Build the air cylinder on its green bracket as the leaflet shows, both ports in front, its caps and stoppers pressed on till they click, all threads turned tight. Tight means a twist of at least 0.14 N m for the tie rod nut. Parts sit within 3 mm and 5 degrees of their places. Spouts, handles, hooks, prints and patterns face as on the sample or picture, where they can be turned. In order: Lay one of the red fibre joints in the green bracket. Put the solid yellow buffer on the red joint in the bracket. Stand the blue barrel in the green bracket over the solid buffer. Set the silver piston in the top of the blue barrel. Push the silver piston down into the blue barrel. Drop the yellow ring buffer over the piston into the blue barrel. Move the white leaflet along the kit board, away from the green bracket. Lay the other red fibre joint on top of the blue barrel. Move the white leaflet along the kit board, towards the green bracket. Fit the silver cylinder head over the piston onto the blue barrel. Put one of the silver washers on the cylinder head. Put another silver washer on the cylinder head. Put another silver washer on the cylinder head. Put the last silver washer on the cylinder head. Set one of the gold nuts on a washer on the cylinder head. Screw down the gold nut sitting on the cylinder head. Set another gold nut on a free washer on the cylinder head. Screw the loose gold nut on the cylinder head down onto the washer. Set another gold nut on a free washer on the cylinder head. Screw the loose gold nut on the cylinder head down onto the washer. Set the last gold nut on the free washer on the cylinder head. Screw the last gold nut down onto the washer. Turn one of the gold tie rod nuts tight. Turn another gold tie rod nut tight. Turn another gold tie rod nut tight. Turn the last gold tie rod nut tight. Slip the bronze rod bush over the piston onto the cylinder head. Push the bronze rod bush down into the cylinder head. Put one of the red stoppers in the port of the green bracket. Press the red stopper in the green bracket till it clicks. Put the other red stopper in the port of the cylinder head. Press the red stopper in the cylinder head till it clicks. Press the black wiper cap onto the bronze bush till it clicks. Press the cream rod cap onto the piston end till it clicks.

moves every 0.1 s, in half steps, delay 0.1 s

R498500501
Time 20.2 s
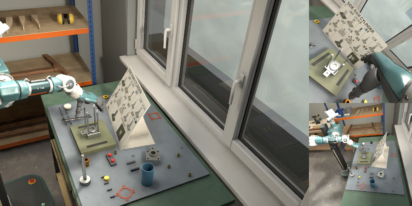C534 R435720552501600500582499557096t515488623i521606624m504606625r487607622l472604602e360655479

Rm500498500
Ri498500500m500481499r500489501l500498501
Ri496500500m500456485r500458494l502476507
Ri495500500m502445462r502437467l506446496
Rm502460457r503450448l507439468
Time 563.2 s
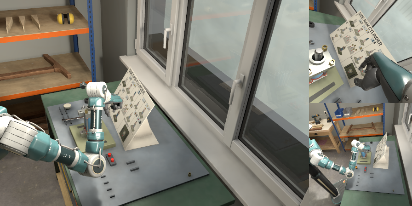C534 R466730559501600503558497581014t515526625i515567625m506544574r490540566l479539560e448741481

R590536456498534501500
R590536456500534500500
R588536454499532498500
R589536456499532498500
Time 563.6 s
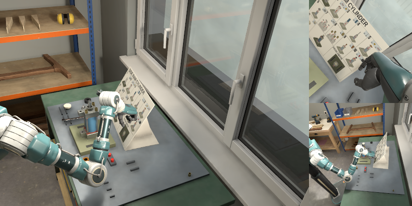C534 R485738550501600502576498565014t515526625i515567625m506544574r490540566l479539560e450743471

R590536456500532500500
R590536456500534500500
R589536456500534500500
R589536456497532499500
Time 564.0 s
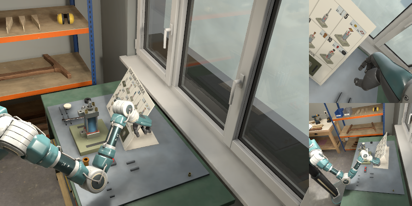C534 R504746540501600502589498545014t515526625i515567625m506544574r490540566l479539560e451743466

R590536456499532498500
R590536456500532500500
R590536456500534500500
R590534456499534498500
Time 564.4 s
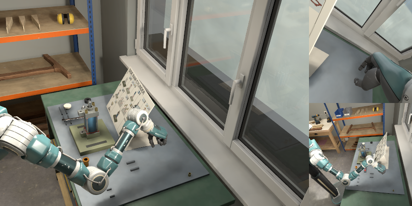C534 R524754531500600501597499523014t515526625i515567625m506544574r490540566l479539560e453741465

R589534456499532498500
R589534458500532500500
R591534458500534500500
R589534458499532498500
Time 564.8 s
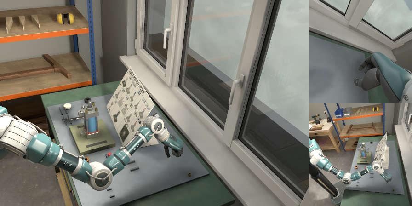C534 R543762521500600500600500499014t515526625i515567625m506544574r490540566l479539560e457736468

R582532461499530498500
R571530467499526498500
R549528477499520498500
R525524487499514498500
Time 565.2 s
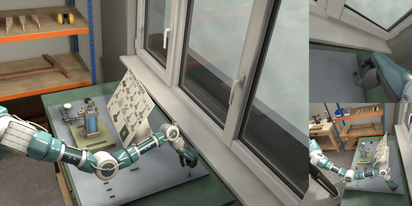C534 R558769514500600500598500481014t515526625i515567625m506544574r490540566l479539560e463727474

R508514493499508498500
hold
R496498499
hold
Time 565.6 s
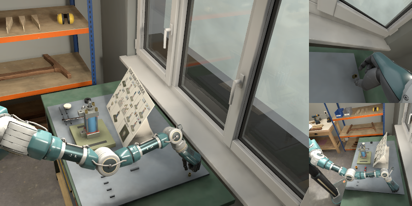C534 R560771513500600500597500477014t515526625i515567625m506544574r490540566l479539560e463726475

hold
hold
R496514495
R495528491
R495534491501502502500
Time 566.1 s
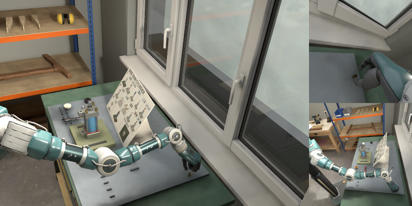C534 R560774513500600500597500477014t515526625i515567625m506544574r490540566l479539560e463727475

R496528495
R497516497
hold
hold
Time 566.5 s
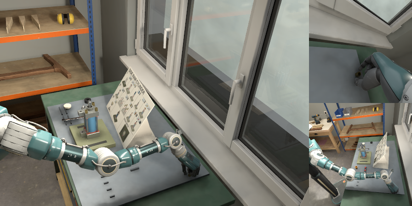C534 R560779512499600500597501476014t515526625i515567625m506544574r490540566l479539560e462727476

hold
hold
hold
R495496498
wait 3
